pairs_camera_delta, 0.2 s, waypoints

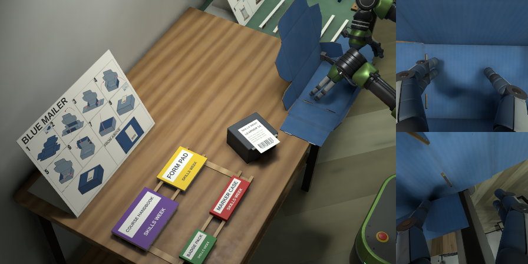R 598 -240 2038, 37 73 58, 73 -61 30, 119, tips 0 -69 146, 12 67 147, -12 67 147. L 430 -158 1994, -37 43 83, 56 -61 56, 85, tips 0 51 146, 12 -50 147, -12 -52 146. Base. Camera 1444, 0 -65 -76

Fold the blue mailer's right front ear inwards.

R: position x=+0 y=+0 z=+1 rotation rx=+0.4 ry=-0.2 rz=+0.1 grip=+1 thumb thumb_x=+0 thumb_y=+1 thumb_z=-1 index index_x=+0 index_y=+1 index_z=-1 middle middle_x=+0 middle_y=+1 middle_z=-1 | L: position x=+0 y=+0 z=+0 rotation rx=-0.1 ry=+0.0 rz=-0.1 grip=-2 thumb thumb_x=+0 thumb_y=+0 thumb_z=+0 index index_x=+0 index_y=+0 index_z=+0 middle middle_x=+0 middle_y=+2 middle_z=+0 | base forward=+0 left=+0 turn_left=+0.0
